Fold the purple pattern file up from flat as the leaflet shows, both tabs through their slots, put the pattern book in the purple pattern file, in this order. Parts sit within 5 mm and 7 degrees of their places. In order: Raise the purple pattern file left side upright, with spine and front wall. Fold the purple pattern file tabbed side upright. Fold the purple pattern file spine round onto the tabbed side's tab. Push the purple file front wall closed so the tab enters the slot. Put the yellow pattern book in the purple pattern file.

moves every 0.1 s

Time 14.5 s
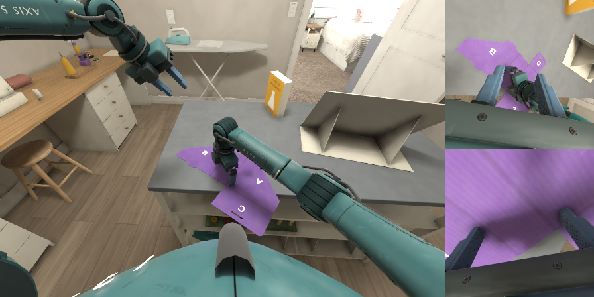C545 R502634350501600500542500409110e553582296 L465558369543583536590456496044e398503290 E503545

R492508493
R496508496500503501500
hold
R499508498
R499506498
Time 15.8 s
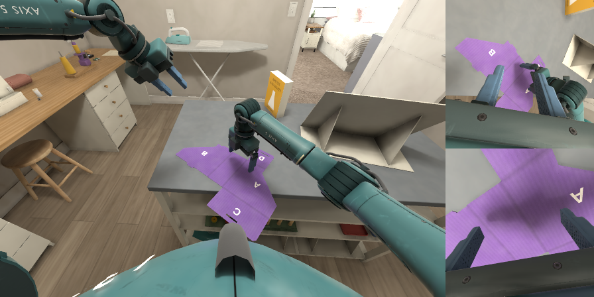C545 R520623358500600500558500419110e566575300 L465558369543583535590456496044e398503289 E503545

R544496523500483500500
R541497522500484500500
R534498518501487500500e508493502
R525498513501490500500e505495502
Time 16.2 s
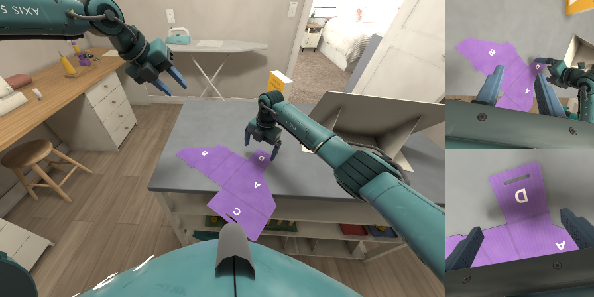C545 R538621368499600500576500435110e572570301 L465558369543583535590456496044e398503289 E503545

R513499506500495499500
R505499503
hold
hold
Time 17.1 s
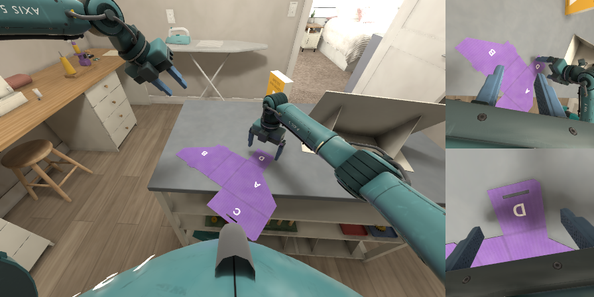C545 R541624369500600500579500438110e572570301 L465558369543583535590456496044e398503289 E503545

R500523499
R499522499
R499519499
R500514500
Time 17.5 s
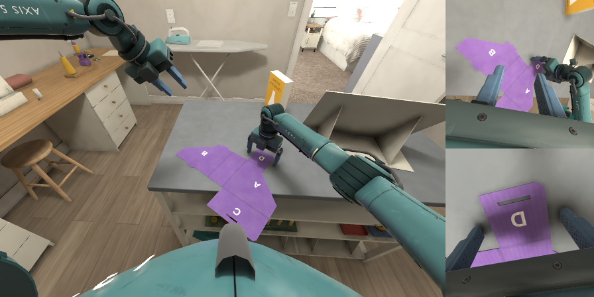C545 R541633369500600500579500438110e571572300 L465558369543583535590456496044e398503289 E503545

R500510500
R500506500
hold
R500506500500500501460
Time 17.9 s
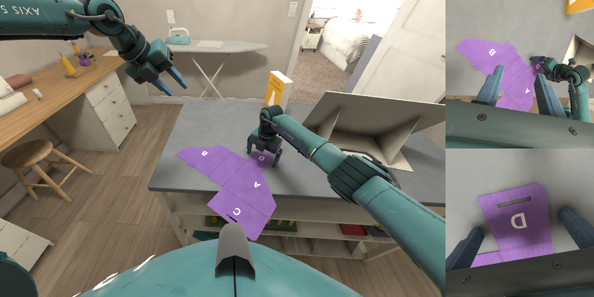C545 R541635369501600500579499438110e569572301 L465558369543583536590456496044e399503289 E503545

R500506500500500501460
R500506500501500501460
R499505500501499501467
hold
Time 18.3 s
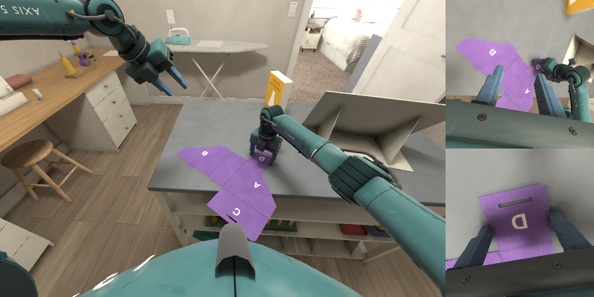C545 R541635369501600500579499439081e570573301 L465558369543583536590456496044e398503290 E503545

R499506500500500501500
hold
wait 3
R499503501
R499501499500501501500
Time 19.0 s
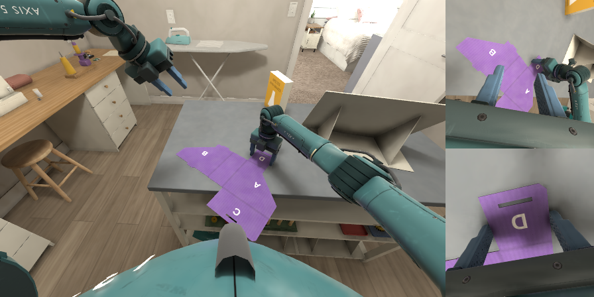C545 R541635369501600500579499439081e570573301 L465558369543583536590456496044e398503289 E503545

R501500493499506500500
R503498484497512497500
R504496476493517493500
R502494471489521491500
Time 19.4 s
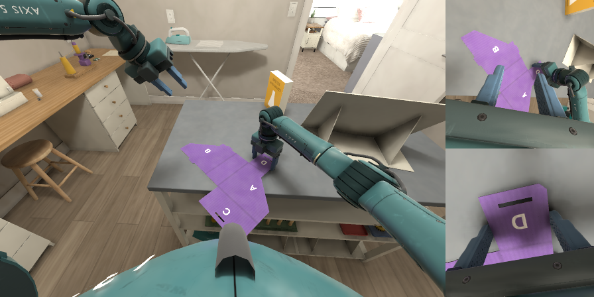C545 R542633361507599492565490424081e573575299 L465558369543583535590456496044e398503289 E503545

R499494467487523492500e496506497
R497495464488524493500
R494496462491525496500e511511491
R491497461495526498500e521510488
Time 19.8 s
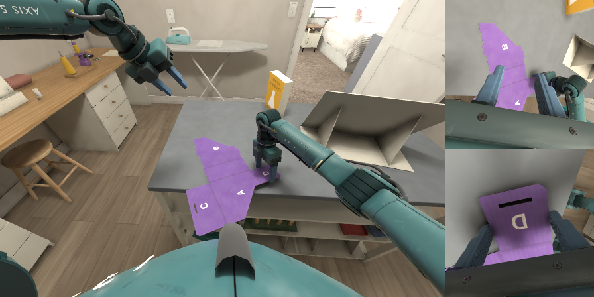C545 R540631345508597476531474408081e575578296 L465558369543583535590456496044e398503289 E503545

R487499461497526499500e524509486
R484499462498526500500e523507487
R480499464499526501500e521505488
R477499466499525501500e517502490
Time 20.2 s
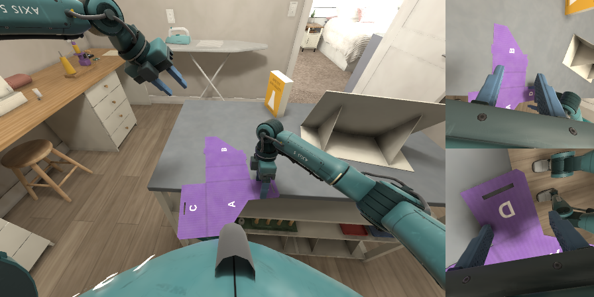C545 R533630329499596473493473404075e585582290 L465558369543583535590456496044e398503289 E503545

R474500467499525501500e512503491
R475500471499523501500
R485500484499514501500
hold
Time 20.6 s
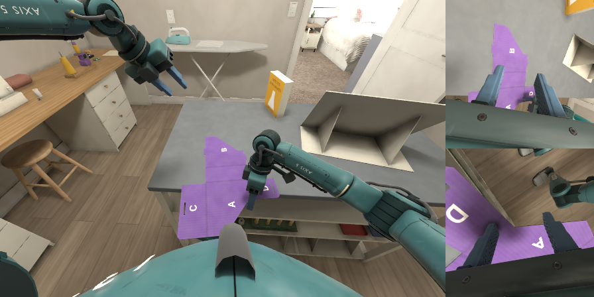C545 R524631319491596474468472409064e588584287 L465558369543583535590456496044e398503289 E503545

hold
R500500500500500500540
R500500500500500500540
R500500500500500500539
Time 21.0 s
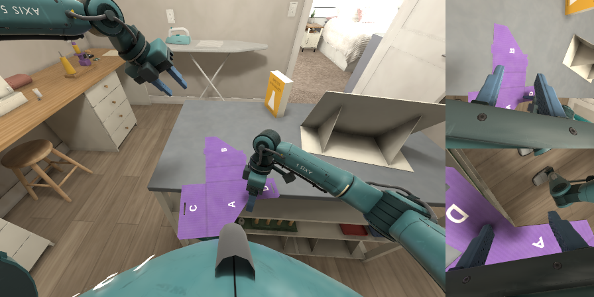C545 R525631319491596474468472409082e588584287 L465558369543583535590456496044e398503289 E503545

hold
hold
hold
hold
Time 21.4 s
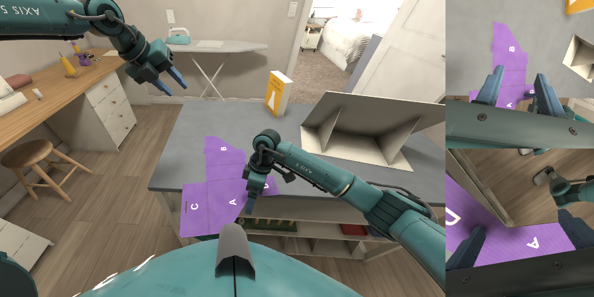C545 R524630319491596474468473409108e588584287 L465558369543583536590456496044e398503289 E503545

hold
R501502500
R501494500e503493504
R502484501500499500500e506485508
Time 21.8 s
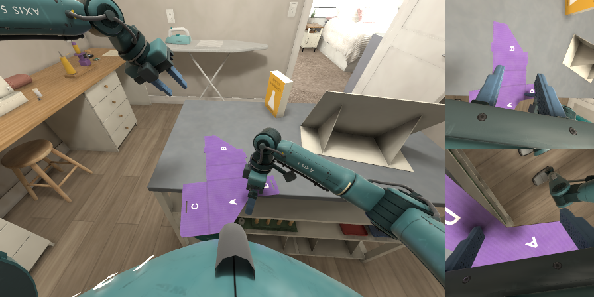C545 R525628319491596474468473409108e589583287 L465558369543583535590456496044e398503289 E503545

R505480505502495500500e507484508
R509483509505491499500
R513490513508488499500
R515497515509487499500
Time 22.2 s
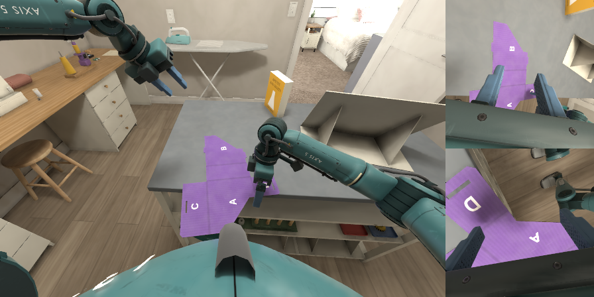C545 R529622324495598482482482403108e592577290 L465558369543583535590456496044e398503289 E503545

R514500515508487499500
R515500516508487499500
R514500515509487499500
R512500513508488499500
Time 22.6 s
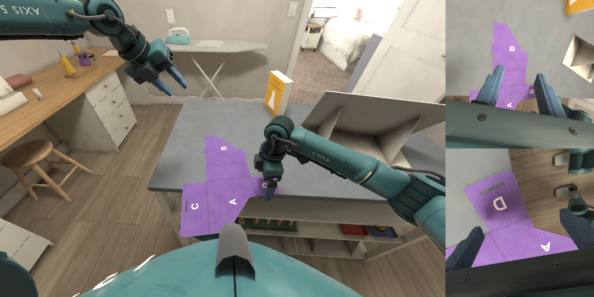C545 R535622330499600494501494400108e596574289 L465558369543583535590456496044e398503289 E503545

R510500510506491499500
R507500508505493499500
R504500505
hold
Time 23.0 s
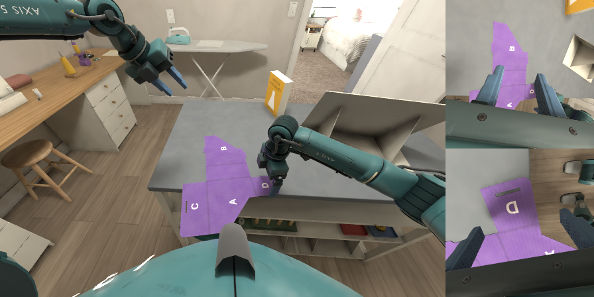C545 R538622333500600500510500401108e598572289 L465558369543583535590456496044e398503289 E503545

hold
R500509503500499500500
R501519506
R501524507500498500500
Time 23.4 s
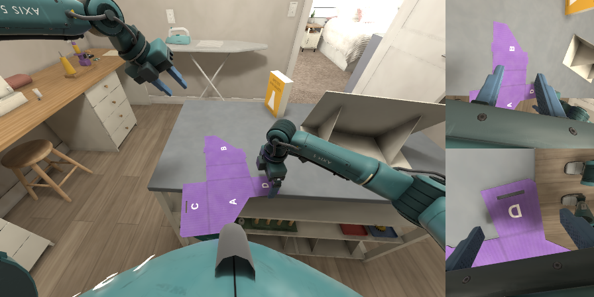C545 R538627335500600500511500401108e597573289 L465558369543583535590456496044e398503289 E503545

R500524506
R500520503
R500514501
R500508500
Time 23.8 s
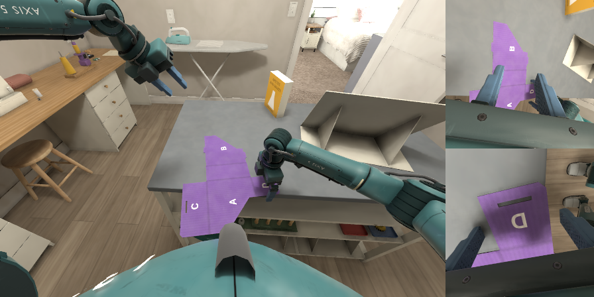C545 R538635337500600500512500401108e596576288 L465558369543583535590456496044e398503289 E503545

hold
hold
R500502500499500500460
R500502499499500500460
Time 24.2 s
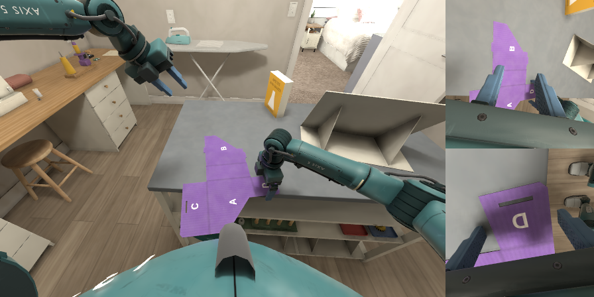C545 R538635337500600501512501401098e596576288 L465558369543583535590456496044e398503289 E503545

R500502498499500500462
hold
hold
hold
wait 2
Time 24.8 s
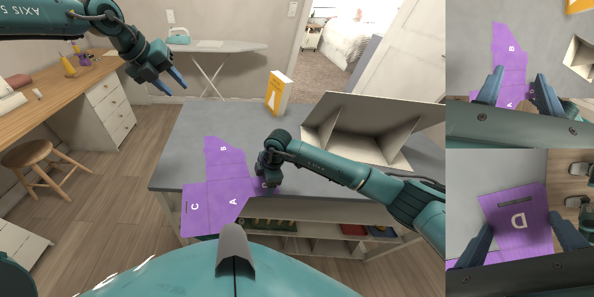C545 R538635337500600501512501401081e596576288 L465558369543583535590456496044e398503289 E503545

R497500492495505500500
R492497485490511500500
R487495479485516500500
R483494476482520501500
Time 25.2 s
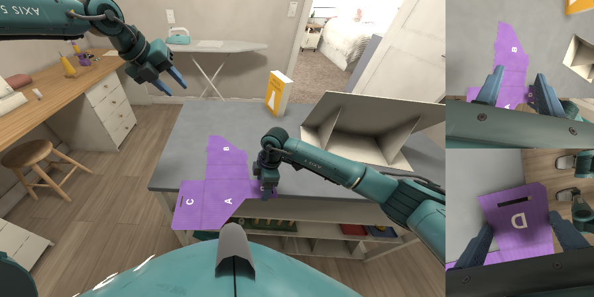C545 R535633331499599489497489401081e593577289 L465558369543583535590456496044e398503289 E503545

R478495472484523502500
R473497470489525502500
R469498469494526502500
R467499471497527501500
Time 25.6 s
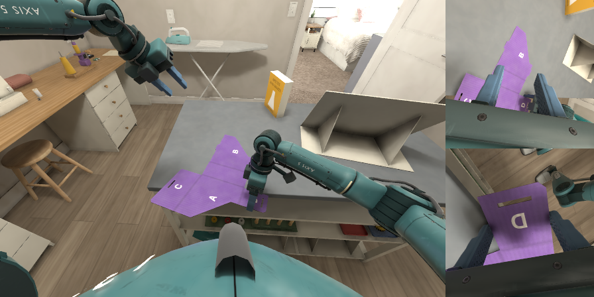C545 R524631319490596476462473411081e590582288 L465558369543583535590456496044e398503289 E503545

R465500475499527501500e490519490
R463500478499527501500e485519491
R462500481499527501500e482517493
R460500485499527500500e478516495
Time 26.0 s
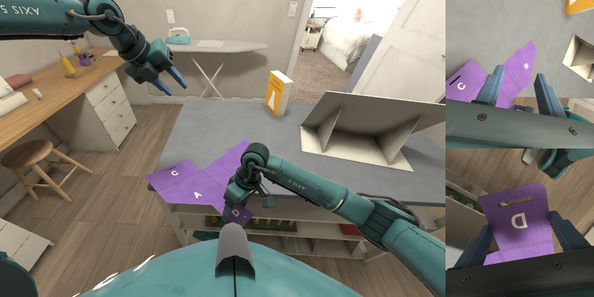C545 R508631309480596482430473434081e584590284 L465558369543583535590456496044e398503289 E503545

R459501488499528500500
R459501491499528501500 L500502500
R460500495498528504500 L500510499e497507502
R464499500498526508500 L500520498e494514504
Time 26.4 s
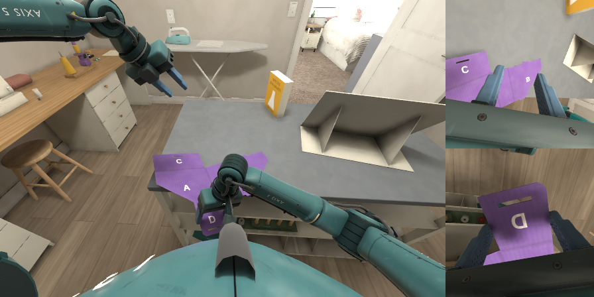C545 R492631305474596490411472465081e572596282 L465559369543583536590456496044e398504290 E503545

R473496503497522516500 L499530497
R483493504497516523500 L500537496
R490492504498513527500 L500539496e494519505
R493492504499511527500 L499537496e494520505
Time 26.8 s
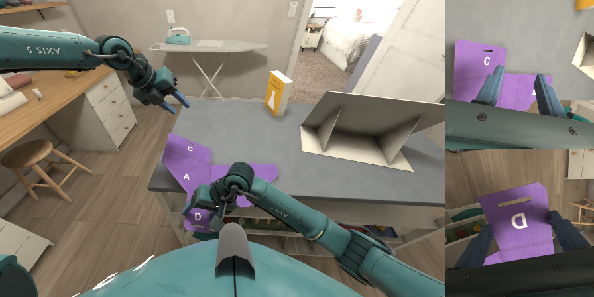C545 R481629306448585497415448494081e574603271 L465573368542583535590456496044e395512292 E503545

R496493503500508523500 L499530497
R499495502500505518500 L500521498
R500498501500503510500 L500511499
L500504499
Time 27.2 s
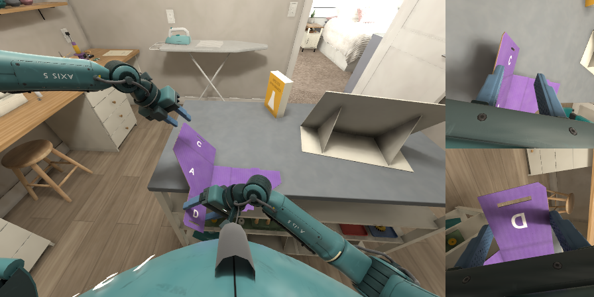C545 R479627307424565504435424503081e580607261 L465585366542583535590456496044e395516293 E503545

R500500500
hold
L499501501500500499500
L496506503500501496500
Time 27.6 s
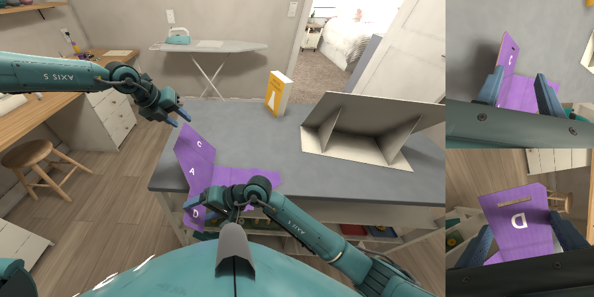C545 R479627307424565504435424503081e580607261 L465586366543583535590456496044e395516293 E503545

L492513505501502492500
L490519508502503489500
L490523510501503488486
L497525511501502490500
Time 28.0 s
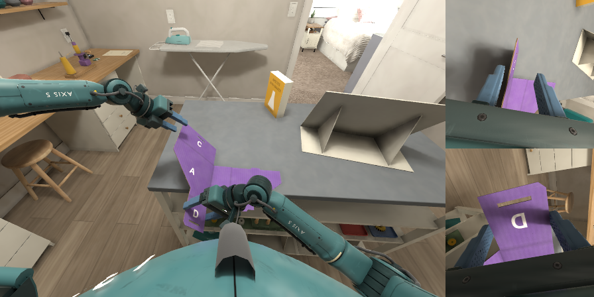C545 R479627307424565504435424503081e580607261 L461594369556575534582443491039e390529292 E503545

L505523510501501494479
L510518508
L509512506
L506506503
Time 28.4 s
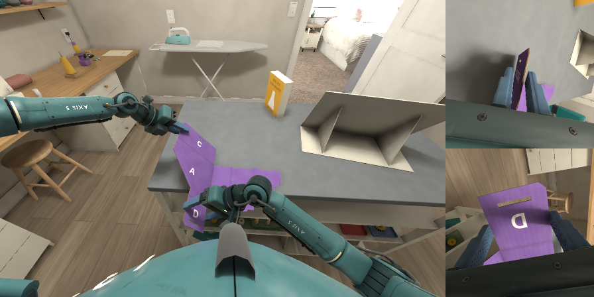C545 R479627307424565504435424503081e580607261 L464601373560572534578439490018e392536295 E503545

hold
hold
L500500500500500500482
hold
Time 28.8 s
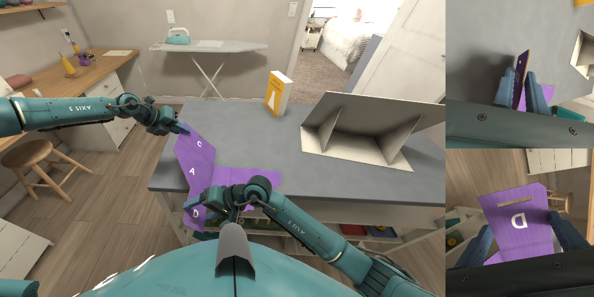C545 R479627307424565504435424503081e580607261 L465602373560572535578439490012e393537296 E503545

hold
hold
hold
hold
R500500500500500501515
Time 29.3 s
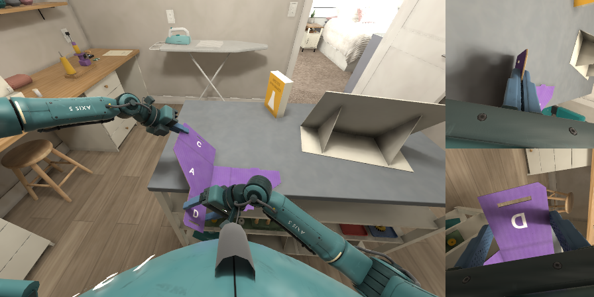C545 R479627307424565504435424503081e580607261 L465602373561572534578439490001e393537296 E503545

hold
hold
hold
R505496500
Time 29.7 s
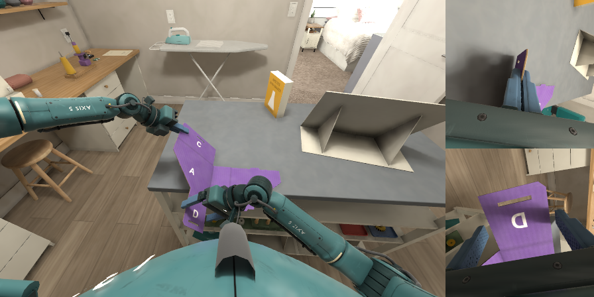C545 R479627307423564504436423503096e580607261 L465602373561572534578439490001e393537296 E503545

R514488499
R524485499507497502500
R530489500519491505500
R525494500521490505503e535488489
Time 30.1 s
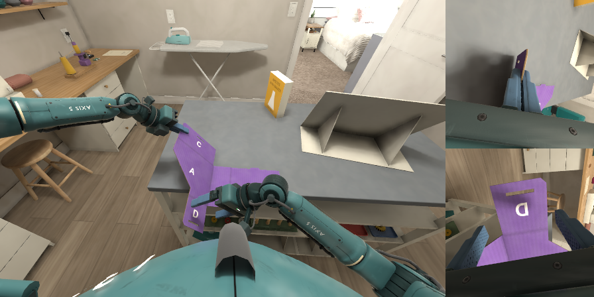C545 R489622307421561507439422489096e590604257 L465602373561572534578439490001e393537296 E503545

R512497500511494503500e528483505
Re521479518
Re518477521
Re516477521
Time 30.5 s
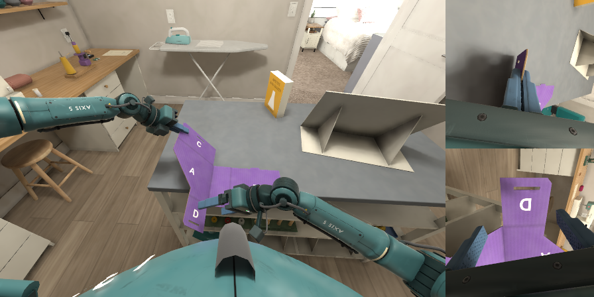C545 R492621307419558509442422478099e600596263 L465602373561572534578439490001e393537295 E503545

R500500499e514476521
Re511476520
Re509476520
Re507475520
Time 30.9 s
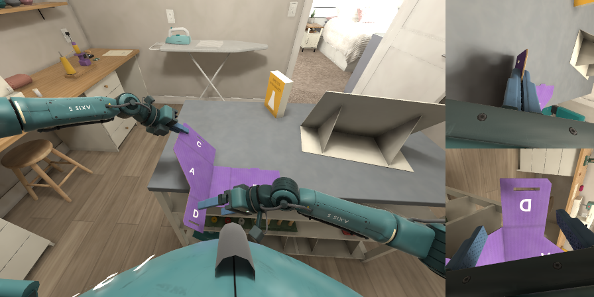C545 R492621307419558509442422478099e605585272 L465602373561572534578439490001e393537296 E503545

Re505475519
R505501501509496502460e509479510 L503499500500500502500
R515503501526489504460e517484495 L506496499500500506500
R521504500536486504460e520485489 L511493498501499509500
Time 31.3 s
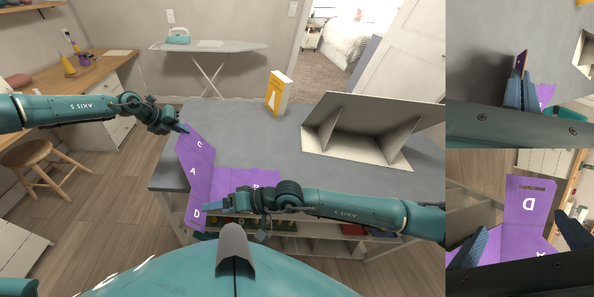C545 R495621307416553512447425460090e610576275 L466601373558574534581442490001e394534296 E503545

R520504500537487503460e517480495 L514491498501499512500
R517503501536488502460e511474505 L514492498500499514500
R518503502539488500460 L517492498501498516500e528471512
R519504501542489499500 L519493498501498517500e531476512
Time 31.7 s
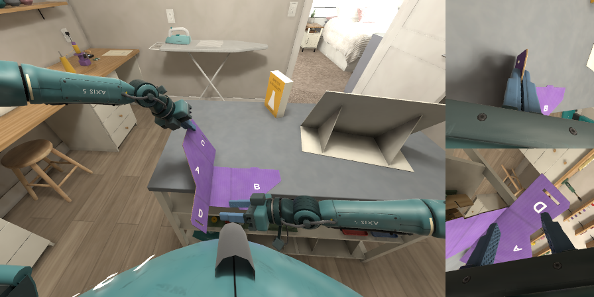C545 R503623307411540523461461417054e616566275 L472597372541584536591459492001e404521301 E503545

R519504500543490498500 L521493498500498517500e535481513
R519504500543491497500 L521494499500498518500e537487513
R520503501544493495500 L521497499501499517500e538491512
R520503501545495494500 L521498500501499516500e540493511
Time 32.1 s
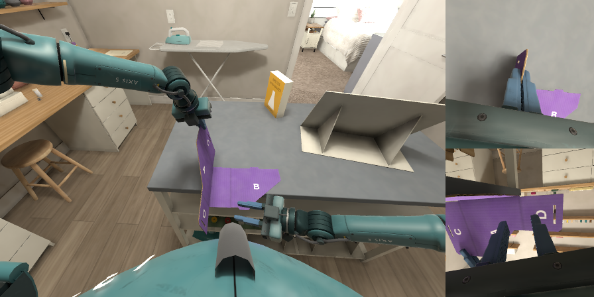C545 R512625307409526532474524406032e620568267 L482595372517591537599484494001e420515307 E503545

R521504501545497494500e506511479 L517499500500499514500
R521504501544499493500 L513501500500499510500
R522505502544501492500 L506501500500499505500
R522507503543502490500
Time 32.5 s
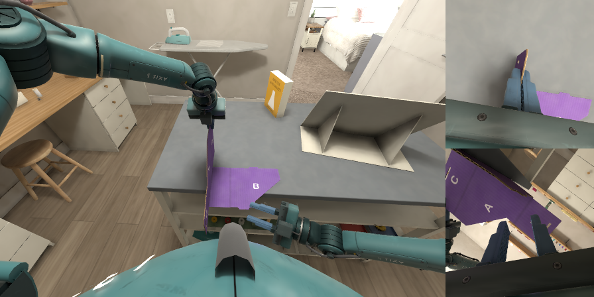C545 R521626308409509541482580443032e622573258 L487594372502593537600500495001e431513309 E503545

R521511507542503488500
R519514512539503487500
R515516514527501490500
R510516514514500493500
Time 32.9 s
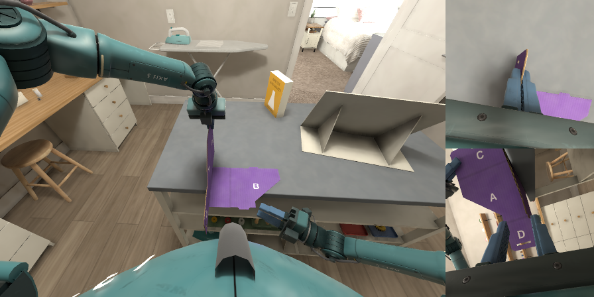C545 R530632312411500546497600495032e620579255 L487594372502593537600500496001e431513309 E503545

R505509510506501497500
hold
R500501500
hold
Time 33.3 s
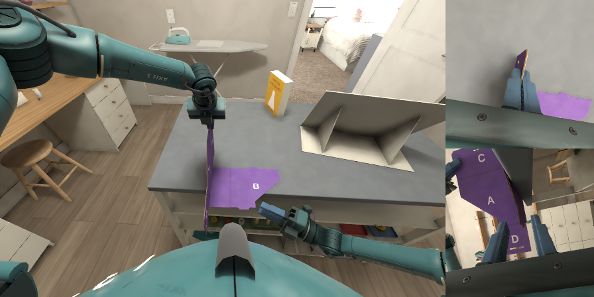C545 R531634315412499547500600500032e619580256 L487594372502593537600500495001e431513309 E503545

R499500501499499499497
R494501504500498500497
R488502509500498500500
R483501510500498500500
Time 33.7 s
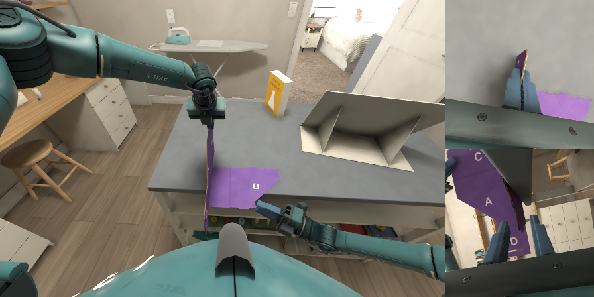C545 R527635317410500544500600500029e617581258 L487594372502593537600500495001e431513309 E503545

R482500510500499500489
R485500509
R488500507
R493500503
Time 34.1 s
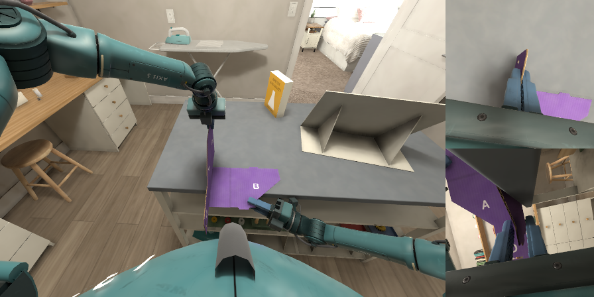C545 R522635320410500544500600500018e613584262 L487594372502593537600500495001e431513309 E503545

hold
hold
R501501500500500500482
hold
hold
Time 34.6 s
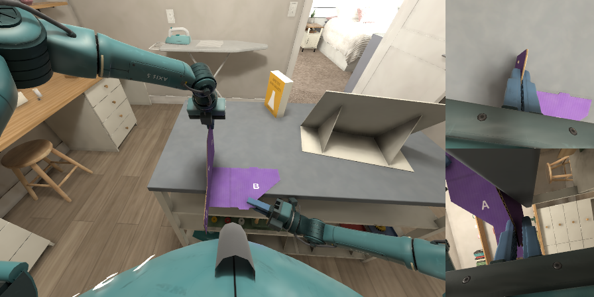C545 R521635320410499544499600500005e613584262 L487594372502593537600500495001e431513309 E503545

R500501500
hold
hold
R500500500499500496500
